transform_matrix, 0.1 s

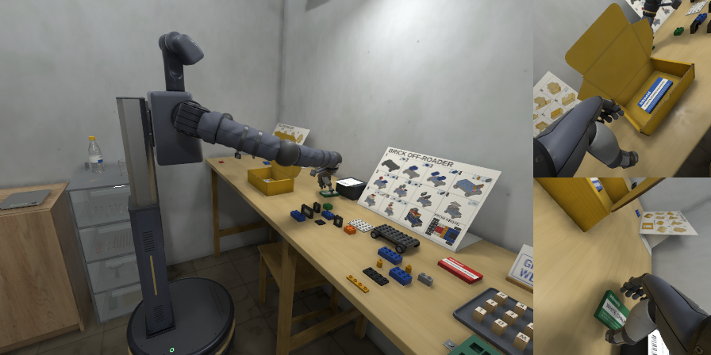R 719 -187 32, 37 -4 -93, 13 99 1, 73, tips 15 3 125, 21 91 126, 4 89 125, -13 91 122, -27 87 110. L 416 158 149, 0 0 -100, -95 31 0, 71, tips 15 -4 124, 21 -89 125, 4 -89 125, -13 -90 121, -27 -88 110. Base. Camera -94 -1082 477, 44 84 -32, 89 -45 3
right matrix: -0.920 0.135 0.369 0.719 0.128 0.991 -0.042 -0.187 -0.371 0.009 -0.929 0.032; gripper: 0.073; thumb: 0.015 0.003 0.125; index: 0.021 0.091 0.126; middle: 0.004 0.089 0.125; ring: -0.013 0.091 0.122; little: -0.027 0.087 0.110
left matrix: -0.308 -0.951 -0.002 0.416 -0.951 0.308 0.001 0.158 0.000 0.002 -1.000 0.149; gripper: 0.071; thumb: 0.015 -0.004 0.124; index: 0.021 -0.089 0.125; middle: 0.004 -0.089 0.125; ring: -0.013 -0.090 0.121; little: -0.027 -0.088 0.110
base: 0.000 0.000 0.000

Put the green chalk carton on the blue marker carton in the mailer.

right matrix: -0.918 0.135 0.372 0.724 0.128 0.991 -0.044 -0.188 -0.374 0.007 -0.927 0.010; gripper: 0.066; thumb: 0.015 0.006 0.125; index: 0.021 0.088 0.126; middle: 0.004 0.084 0.125; ring: -0.013 0.086 0.122; little: -0.027 0.084 0.109
left matrix: -0.308 -0.951 -0.002 0.416 -0.951 0.308 0.000 0.157 0.000 0.002 -1.000 0.149; thumb: 0.015 -0.003 0.124; index: 0.021 -0.090 0.125; ring: -0.013 -0.089 0.121; little: -0.027 -0.091 0.108
